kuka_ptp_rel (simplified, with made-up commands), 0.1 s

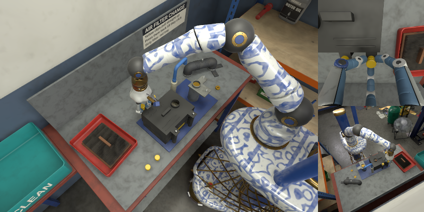R joints -9 49 35 79 -30 61 -11, 538 278 971, 1 0 -100, 50 87 0, 22, tips 0 -19 145, 17 9 145, -16 8 145. Torso joints 588. Base. Camera 161 575 1725, 36 -39 -85, -73 -69 1

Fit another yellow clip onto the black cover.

GRIP(33.2)
